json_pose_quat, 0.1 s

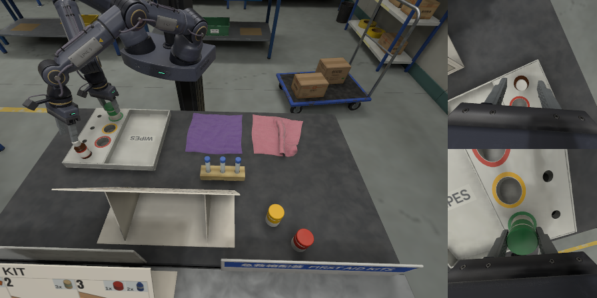R 471 -34 85, -1 0 -100, 9 -100 0, 50. L 707 7 161, 33 -6 -94, -17 -99 0, 57. Base. Camera 998 733 747, -59 -23 -77, -38 93 1
{"right": {"position": [0.471, -0.034, 0.085], "rotation": [0.002, 0.999, 0.047, -0.003], "gripper": 0.050}, "left": {"position": [0.707, 0.007, 0.161], "rotation": [0.014, 0.982, -0.083, 0.171], "gripper": 0.057}, "base": [0.000, 0.000, 0.000]}

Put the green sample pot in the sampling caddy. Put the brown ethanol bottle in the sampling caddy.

{"right": {"position": [0.470, -0.034, 0.082], "gripper": 0.047}}
